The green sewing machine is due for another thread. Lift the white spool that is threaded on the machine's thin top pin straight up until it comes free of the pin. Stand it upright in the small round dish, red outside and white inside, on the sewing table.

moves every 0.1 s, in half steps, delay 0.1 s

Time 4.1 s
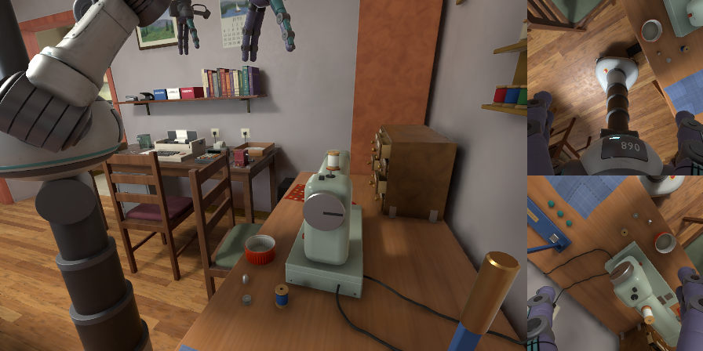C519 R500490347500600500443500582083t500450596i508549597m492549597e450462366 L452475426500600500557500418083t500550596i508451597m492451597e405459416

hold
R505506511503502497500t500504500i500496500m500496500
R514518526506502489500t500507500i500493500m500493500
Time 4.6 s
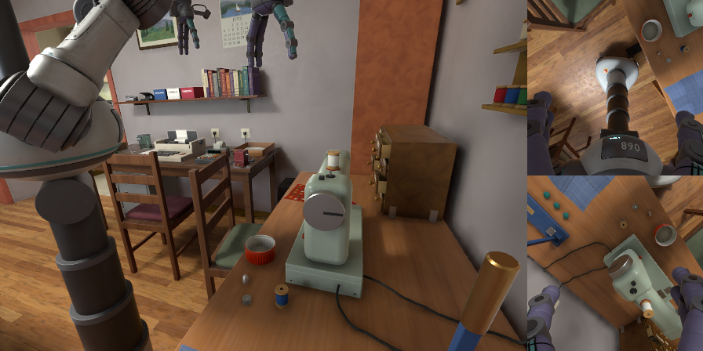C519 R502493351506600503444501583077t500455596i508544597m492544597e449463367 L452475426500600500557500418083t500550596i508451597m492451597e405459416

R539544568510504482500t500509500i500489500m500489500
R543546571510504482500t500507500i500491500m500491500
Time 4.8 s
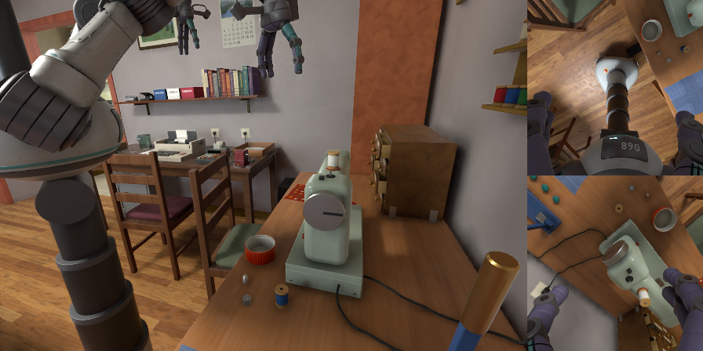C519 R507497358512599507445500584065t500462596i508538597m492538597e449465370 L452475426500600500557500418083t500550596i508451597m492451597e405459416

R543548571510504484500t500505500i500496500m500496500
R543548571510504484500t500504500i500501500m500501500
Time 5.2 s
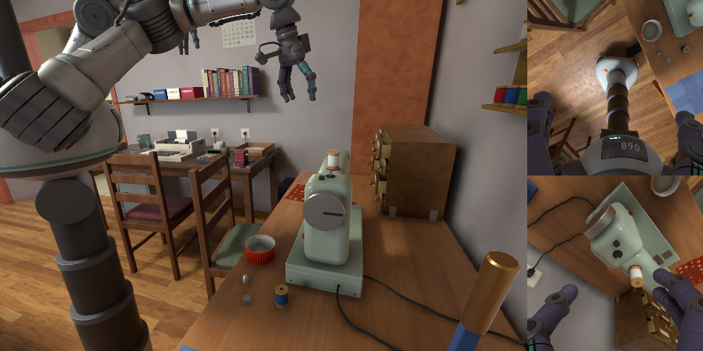C519 R516508374524596514448501585054t500468597i508532597m492532597e451472375 L453475426500600500557500418083t500550596i508451597m492451597e405459416

R543554566511504482500t500499500i500498500m500498500e515512500
R545558561510504484500t500501500i500499500m500499500e524518496
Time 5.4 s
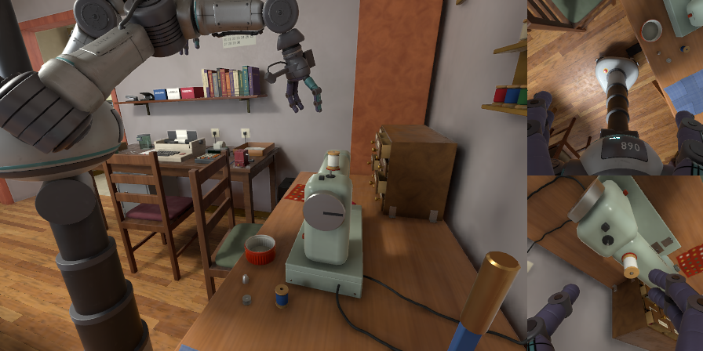C519 R521514382531593518449501586051t500467597i508529597m492529597e452473376 L452475426500600500557500418083t500550596i508451597m492451597e405459416

R545560556510504484500t500514498i500490499m500490499e531524495
R542560549510504482500t500501500i500500499m500500499e529532500
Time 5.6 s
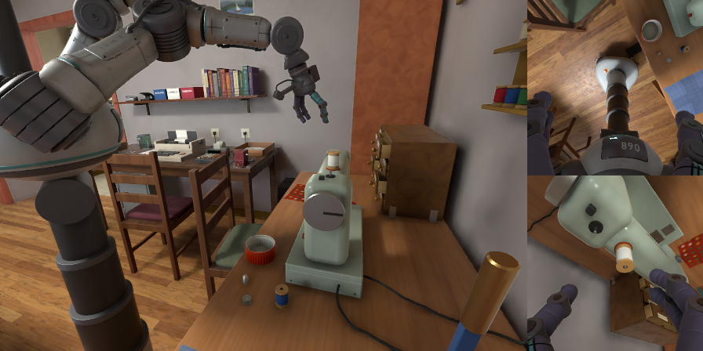C519 R527520389537591521451500587050t500468597i508529597m492529597e455475375 L452475426500600500557500418083t500550596i508451597m492451597e405459416

R535556539509504485500t500499500i500502500m500502500
R529550526505502491500
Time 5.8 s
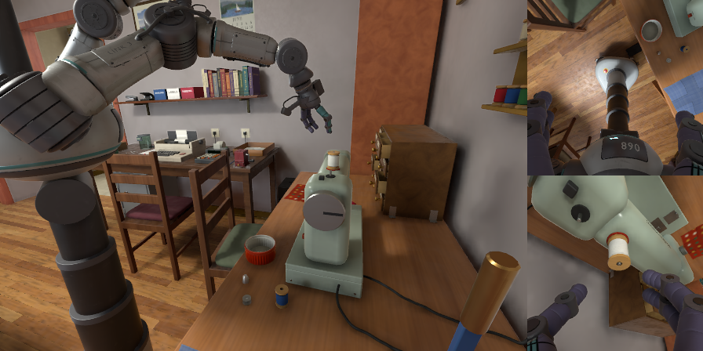C519 R531527394543587523452500588042t500473596i508525596m492525596e458479375 L453475426500600500557500418083t500550596i508451597m492451597e405459416

R519534513
R507514506
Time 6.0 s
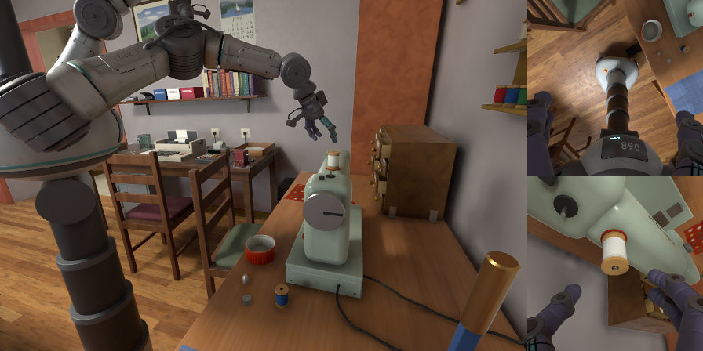C519 R534531396545586524453500588047t500470596i508528597m492528597e461483376 L452475426500600500557500418083t500550596i508451597m492451597e405459416

Ri500501500m500501500
hold
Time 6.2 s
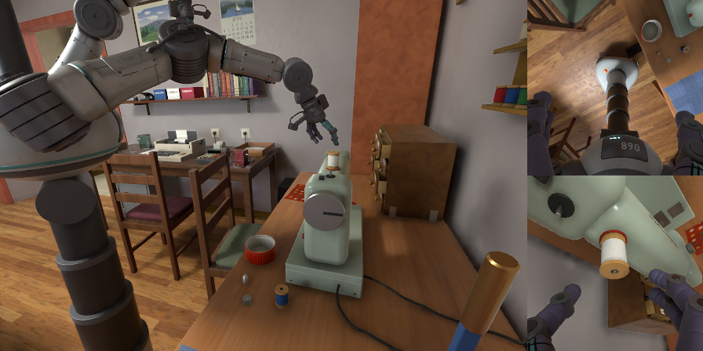C519 R535533397545586524453500588049t500469596i508529597m492529597e462485376 L453475426500600500557500418083t500550596i508451597m492451597e405459416

hold
hold
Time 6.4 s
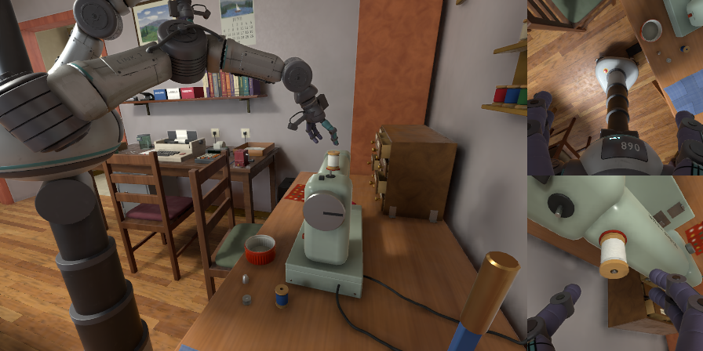C519 R534533397545586524453500588049t500469596i508529597m492529597e462485376 L452475426500600500557500418083t500550596i508451597m492451597e405459416

hold
R500498500
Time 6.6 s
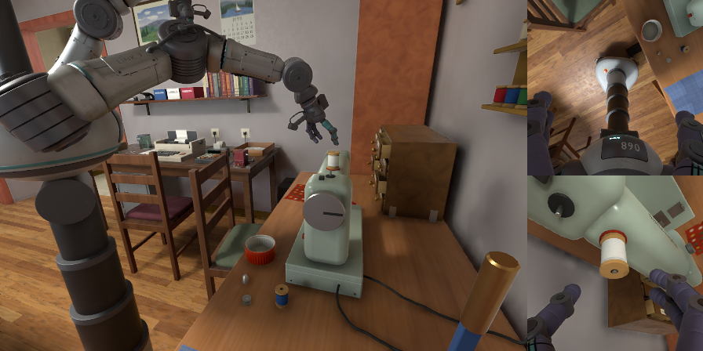C519 R534533397545586524453500588049t500469596i508529597m492529597e462485376 L453475426500600500557500418083t500550596i508451597m492451597e405459416

hold
R499498498
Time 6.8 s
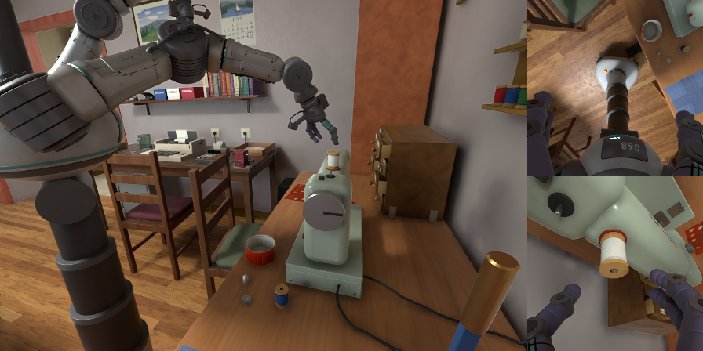C519 R535533397545586524452500588049t500469596i508530597m492530597e462485376 L452475426500600500557500418083t500550596i508451597m492451597e405459416

R499498498
hold
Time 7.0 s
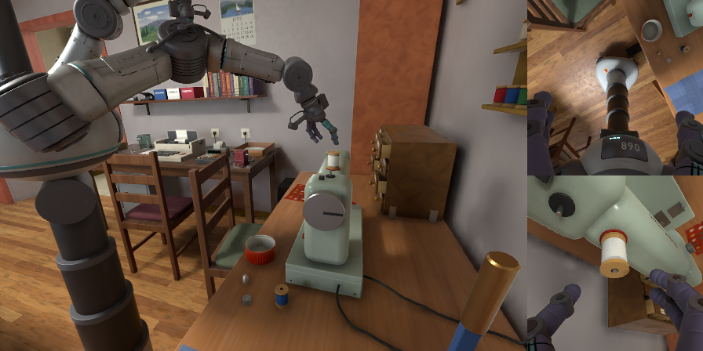C519 R535533397545586524453500588049t500469596i508530597m492530597e462485376 L453475426500600500557500418083t500550596i508451597m492451597e405459416

R503504501t500502500i500498500m500498500
R511520504502500499500t500505500i500495500m500495500
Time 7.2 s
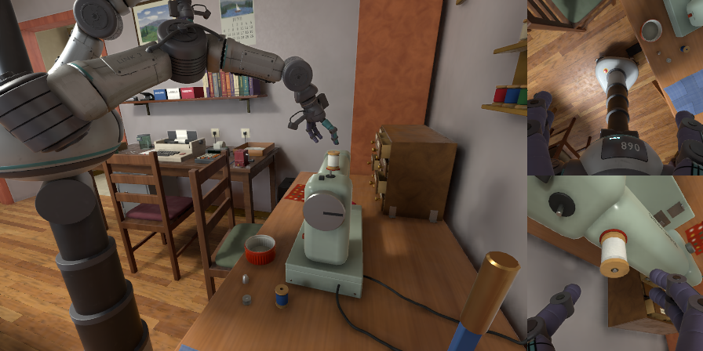C519 R535533397545586524452500588049t500469596i508530597m492530597e462485376 L452475426500600500557500418083t500550596i508451597m492451597e405459416

R517536508
R518540510i500495500m500495500
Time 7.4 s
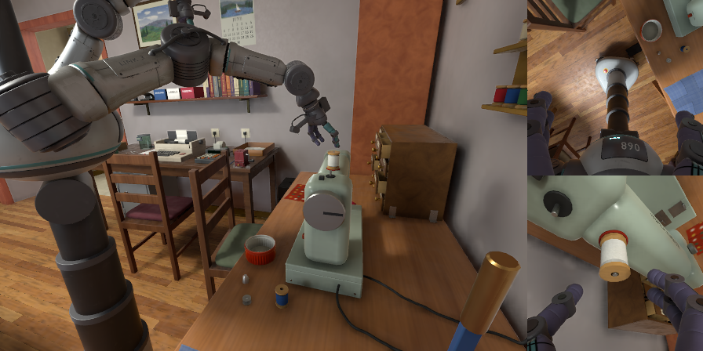C519 R536536398545586525452500588044t500472596i508527597m492527597e463486376 L452475426500600500557500418083t500550596i508451597m492451597e405459416

R518534510t500505500i500495500m500495500
R514526507i500495500m500495500
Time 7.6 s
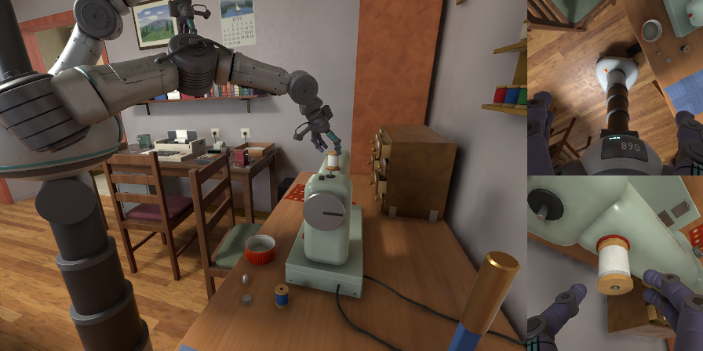C519 R538540399545586525452500588040t500474596i508525597m492525597e465491375 L453475426500600500557500418083t500550596i508451597m492451597e405459416

R509518505t500505500i500495500m500495500
R503508503t500506500i500495500m500495500
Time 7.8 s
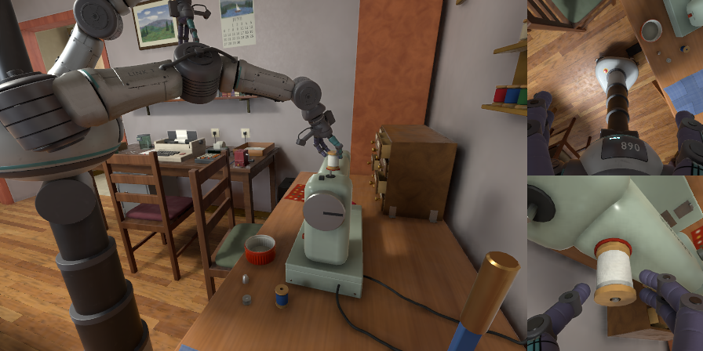C519 R540543399545586525452500588034t500477597i508522597m492522597e467494374 L453475426500600500557500418083t500550596i508451597m492451597e405459416

Rt500506500i500495500m500495500
Rt500506500i500495500m500495500
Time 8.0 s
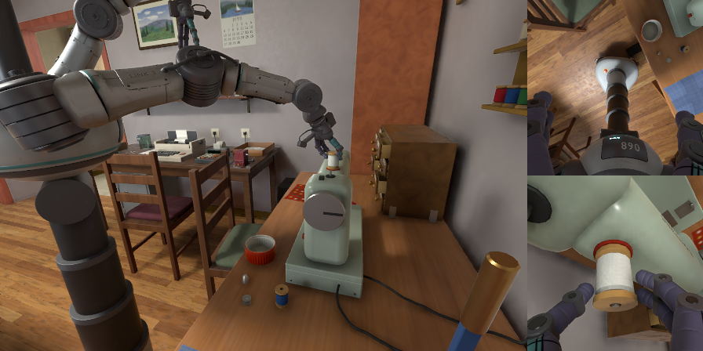C519 R540544400545586525452500588029t500480597i508520597m492519597e468496374 L453475426500600500557500418083t500550596i508451597m492451597e405459416

Rt500501499i500499500m500495500
Rt500504499i500498500m500499500
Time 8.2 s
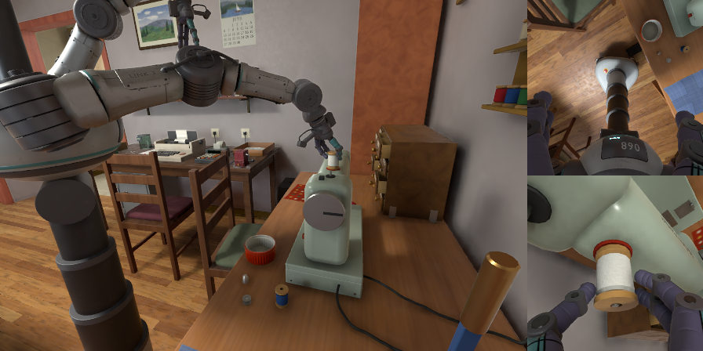C519 R540543400545586525452500588027t500480597i508519597m492517597e468496374 L452475426500600500557500418083t500550596i508451597m492451597e405459416

Rt500512496i500492498m500493498
Rt500520492i500486495m500488495
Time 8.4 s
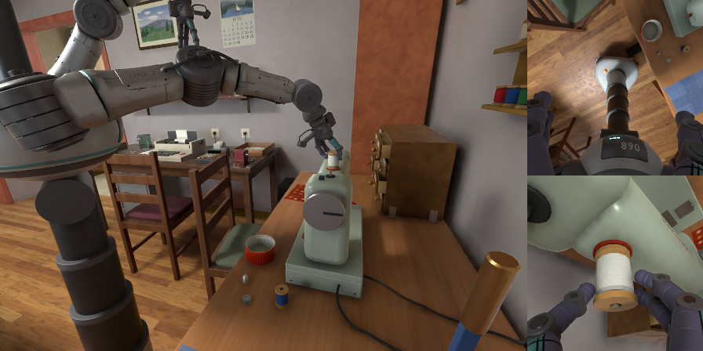C519 R540543400545586525452500588027t500480597i508519597m492517597e468496374 L453475426500600500557500418083t500550596i508451597m492451597e405459416

Rt500523489i500482493m500483493
R500496500t500522490i500484494
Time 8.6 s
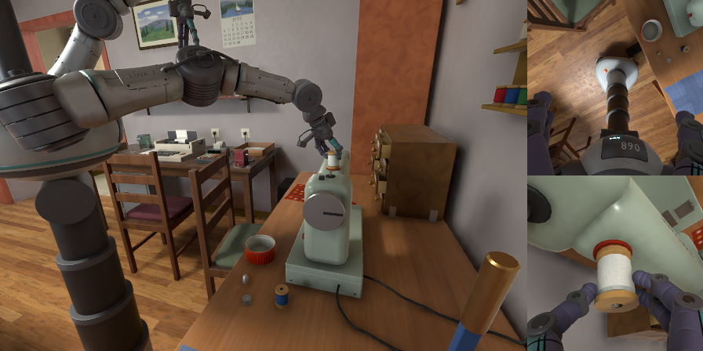C519 R540543400545586525452500588023t500482596i508517597m492517597e468496374 L453475426500600500557500418083t500550596i508451597m492451597e405459416

R500486500t500515495i500489497m500488496
R500474500
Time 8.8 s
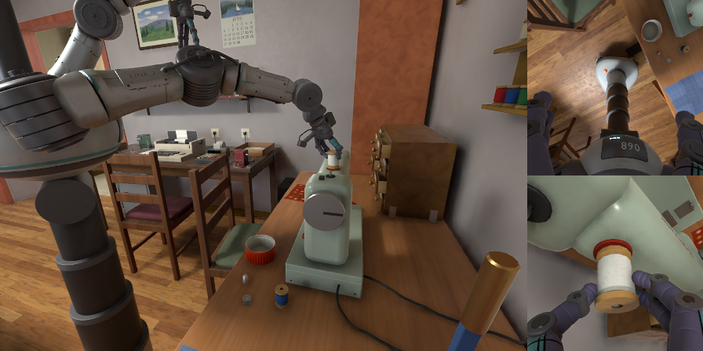C519 R540543400545586525452500588023t500483596i508517596m492516597e468496374 L453475426500600500557500418083t500550596i508451597m492451597e405459416

R500462500
R500452500
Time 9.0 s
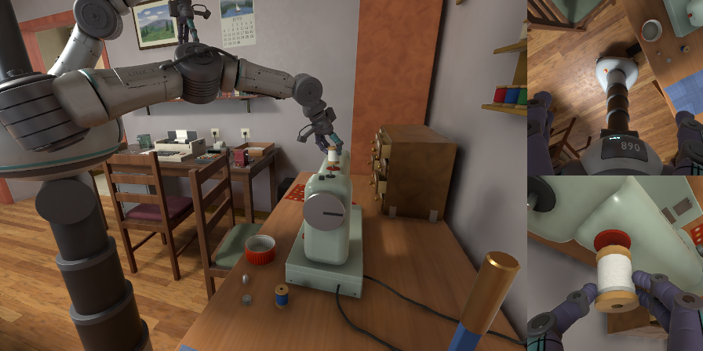C519 R540540400545586525453500588023t500482596i508517597m492517597e468495374 L452475426500600500557500418083t500550596i508451597m492451597e405459416

R500444500
R491444500
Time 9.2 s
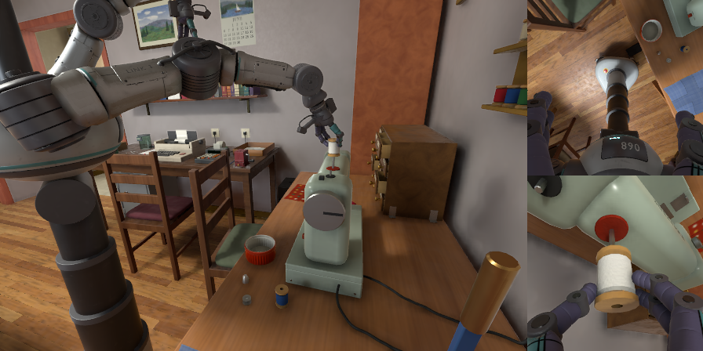C519 R540534400545586525452500588023t500482596i508517597m492516597e468493373 L452475426500600500557500418083t500550596i508451597m492451597e405459416

R464452503
R436464505
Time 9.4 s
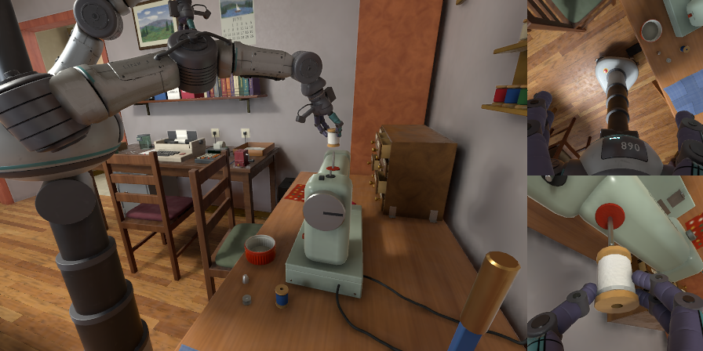C519 R538528400545586525452500588023t500482596i508517597m492516597e467490373 L453475426500600500557500418083t500550596i508451597m492451597e405459416

R412482505e416426527
R398496502e413422511
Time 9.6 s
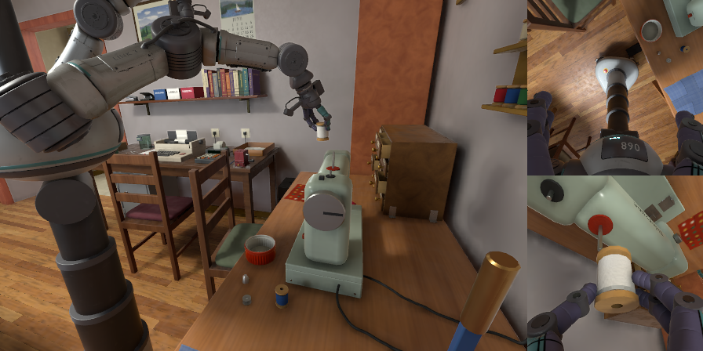C519 R530525400546585525453500588023t500482596i508517597m492516597e459483377 L452475426500600500557500418083t500550596i508451597m492451597e405459416

R393510502e420426492
R396520503e434438480
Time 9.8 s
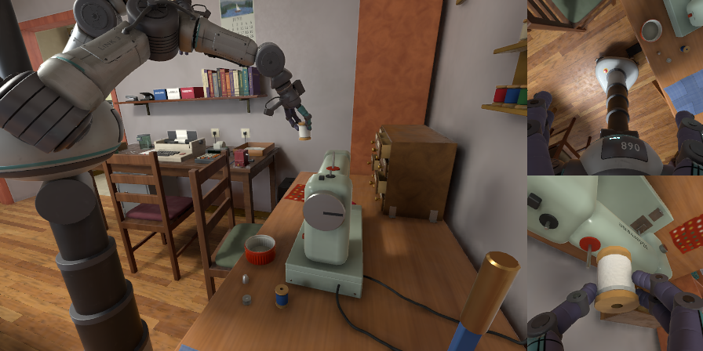C519 R519525401546585525452500588023t500482596i508517597m492516597e449474378 L452475426500600500557500418083t500550596i508451597m492451597e405459416

R401534503e449454479
R408550505e465472485
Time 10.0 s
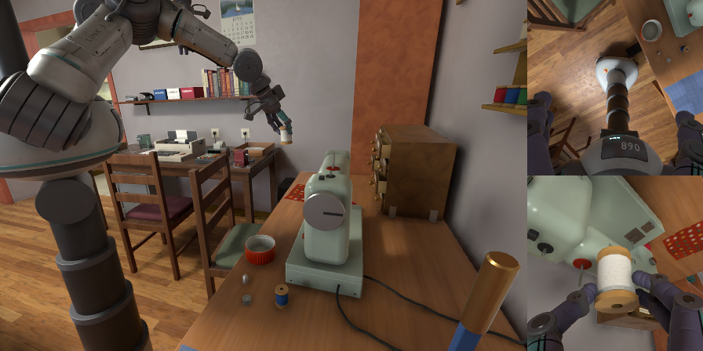C519 R508528401546585525452500588023t500482596i508517597m492516597e442467376 L452475426500600500557500418083t500550596i508451597m492451597e405459416

R420568503
R435582503
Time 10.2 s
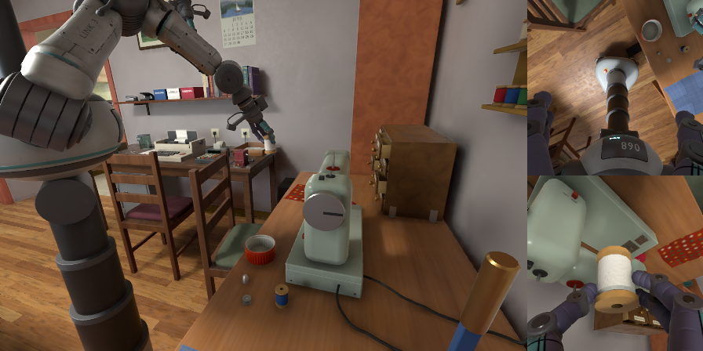C519 R498534402546585525452500588023t500482596i508517597m492516597e438464374 L452475426500600500557500418083t500550596i508451597m492451597e405459416

R452592502
R465598500
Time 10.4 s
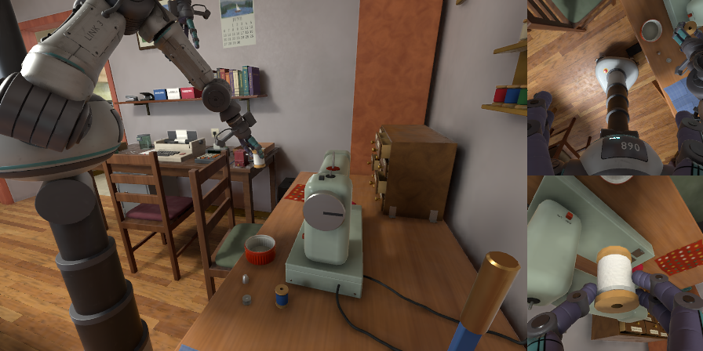C519 R493541402546585525452500588023t500482596i508517597m492516597e440464374 L452475426500600500557500418083t500550596i508451597m492451597e405459416

R476600500e590556494
R484602498e576574507
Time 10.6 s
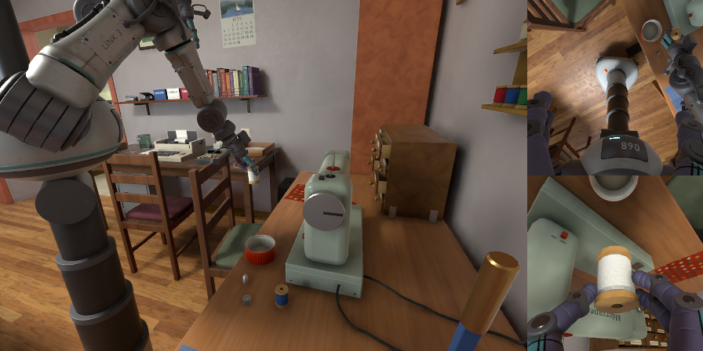C519 R488555402545586525452500588023t500482596i508517597m492516597e449467372 L453475426500600500557500418083t500550596i508451597m492451597e405459416

R491604500
R496602500
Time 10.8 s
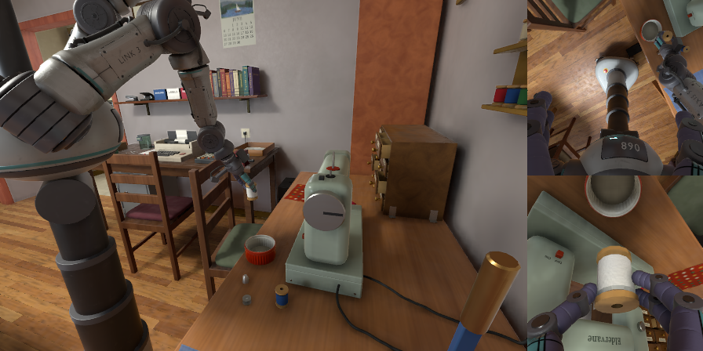C519 R486566402545586525452500588023t500482596i508517597m492516597e458475373 L452475426500600500557500418083t500550596i508451597m492451597e405459416

R500600500
R500594500
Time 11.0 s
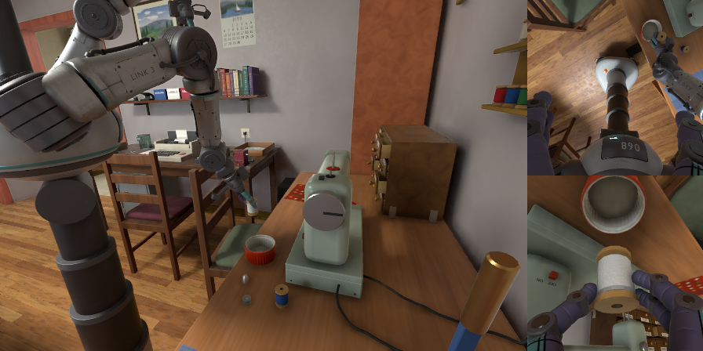C519 R486577402545586525452500588023t500482596i508517597m492516597e464485374 L453475426500600500557500418083t500550596i508451597m492451597e405459416

R499580498
R499560498
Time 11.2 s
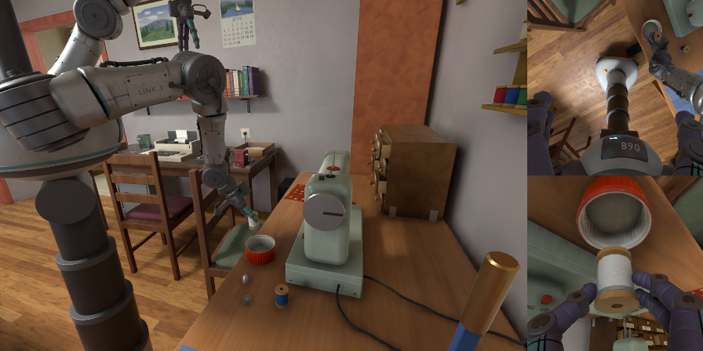C519 R486585402545586525452500588023t500482596i508517597m492516597e467496375 L453475426500600500557500418083t500550596i508451597m492451597e405459416

R499532498
hold
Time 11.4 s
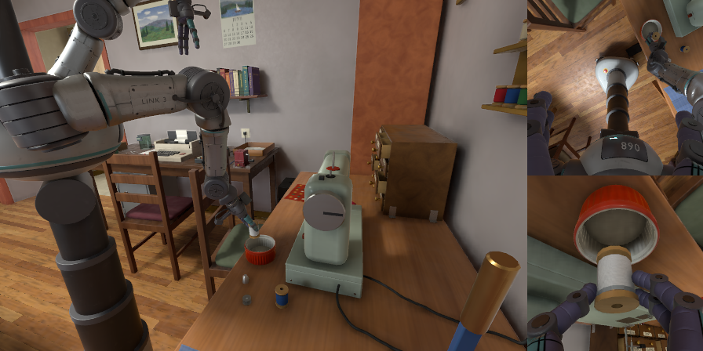C519 R486593402545586525452500588023t500482596i508517597m492516597e468503375 L453475426500600500557500418083t500550596i508451597m492451597e405459416

hold
R501502502
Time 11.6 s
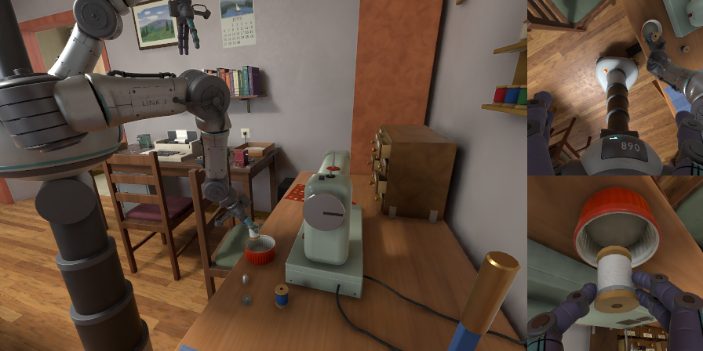C519 R486594402545586525452500588023t500482596i508517597m492516597e468504375 L452475426500600500557500418083t500550596i508451597m492451597e405459416

R513518509499500503500
R524538515498500505500
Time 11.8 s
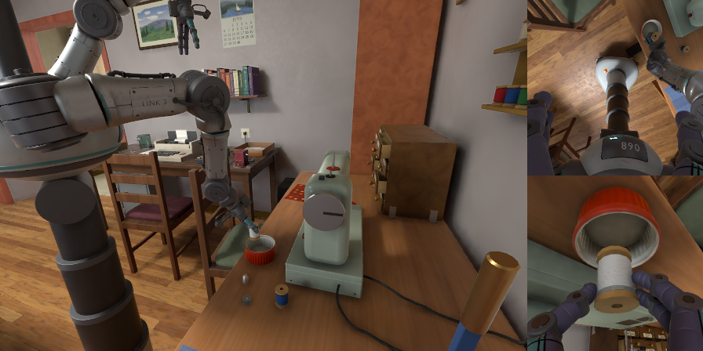C519 R487595402545586525452500588023t500482596i508517597m492516597e468504375 L452475426500600500557500418083t500550596i508451597m492451597e405459416

R524546513498500505500
R518548510498500505500
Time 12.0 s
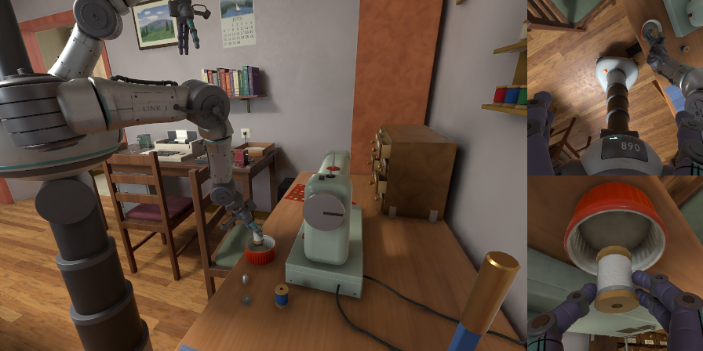C519 R489598404544587524452500588023t500482596i508517597m492516597e468508376 L452475426500600500557500418083t500550596i508451597m492451597e405459416

R511544506
R504536505499500503500
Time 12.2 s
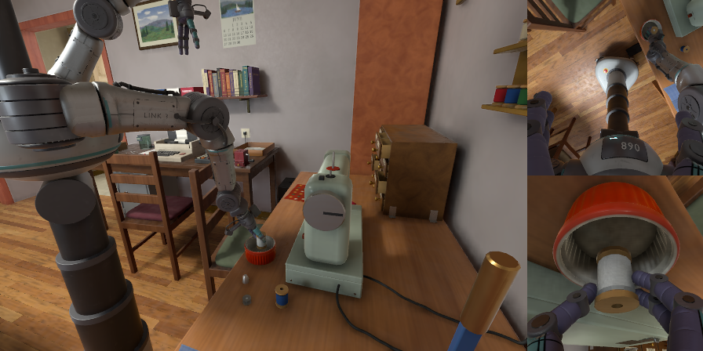C519 R491604405542588523453499588023t500482596i508517597m492516597e467514376 L453475426500600500557500418083t500550596i508451597m492451597e405459416

R501528502
R500520500
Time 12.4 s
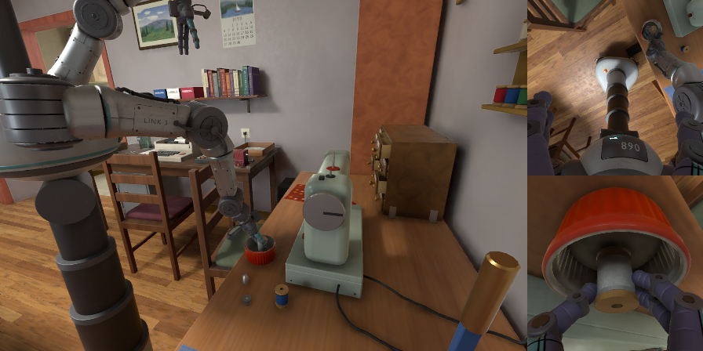C519 R492608406541588523453499588023t500482596i508517597m492516597e466518377 L453475426500600500557500418083t500550596i508451597m492451597e405459416

R499510498
Rt500516494m500487495
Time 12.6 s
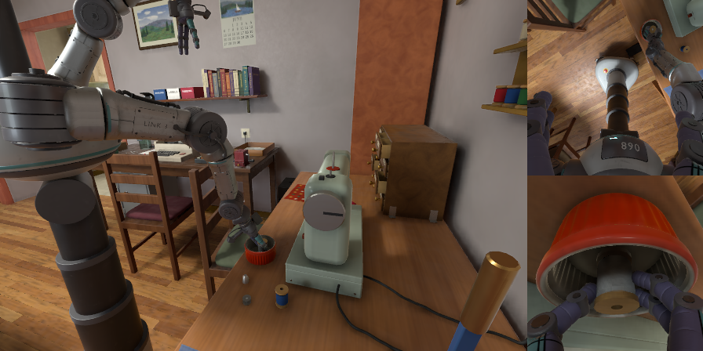C519 R492610406541588523453499588023t500482596i508517596m492516597e465521377 L452475426500600500557500418083t500550596i508451597m492451597e405459416

Rt500518493i500487496m500485494
Rt500520491i500485495m500484493
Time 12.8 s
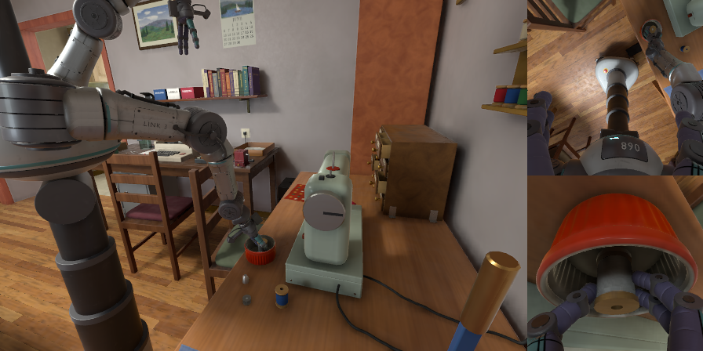C519 R492610406541588523452499588023t500482596i508517596m492516596e465521377 L452475426500600500557500418083t500550596i508451597m492451597e405459416

Rt500516494i500488497m500487496
Rt500506499i500496499m500495499
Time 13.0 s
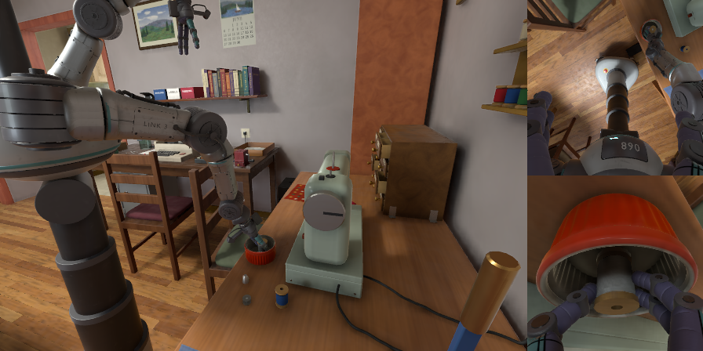C519 R492610406541588523452499588023t500483596i508517596m492516596e465521377 L452475426500600500557500418083t500550596i508451597m492451597e405459416

Rt500499500i500501500m500500501
Rm500501500
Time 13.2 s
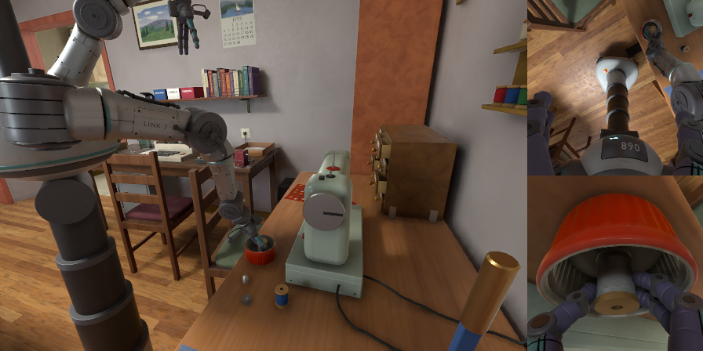C519 R492610406541588523453499588024t500482596i508517596m492517596e465521377 L452475426500600500557500418083t500550596i508451597m492451597e405459416

Rt500499500i500501500
Rt500499500i500501500m500501500
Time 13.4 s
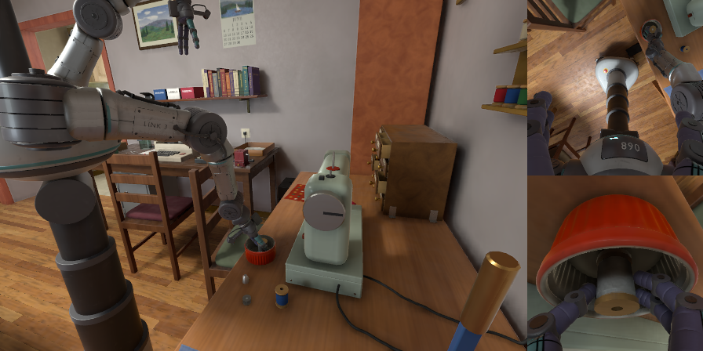C519 R492610405541588523453499588026t500481596i508518596m492518597e465521377 L452475426500600500557500418083t500550596i508451597m492451597e405459416

Rt500497500i500503500m500503500
Rt500495500i500505500m500505500
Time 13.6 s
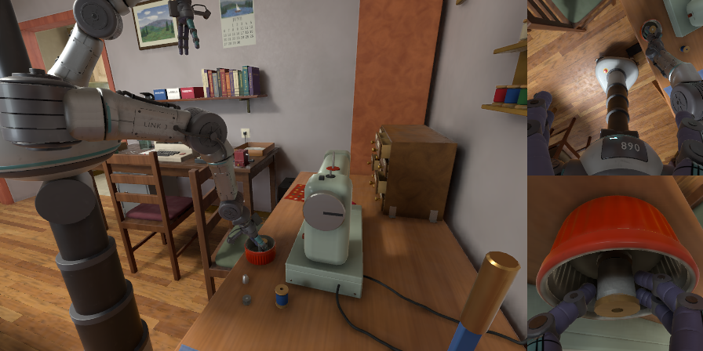C519 R491610405541588523453499588027t500480596i508519596m492519597e465521377 L452475426500600500557500418083t500550596i508451597m492451597e405459416

R500500500t500496500m500504500
Rt500498500
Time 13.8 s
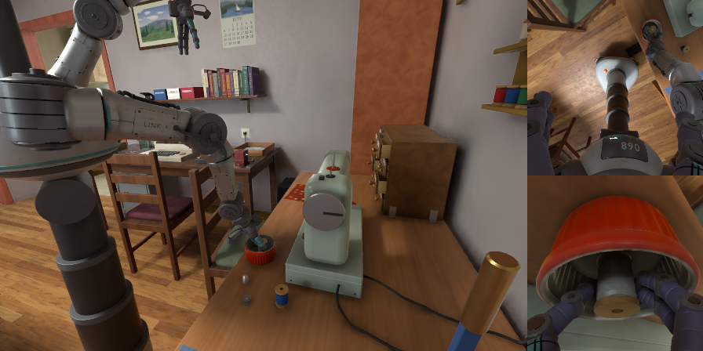C519 R492611405541588523453499588033t500478596i508521596m492521597e465521377 L453475426500600500557500418083t500550596i508451597m492451597e405459416

R500496500i500501500
R500480500e502476504
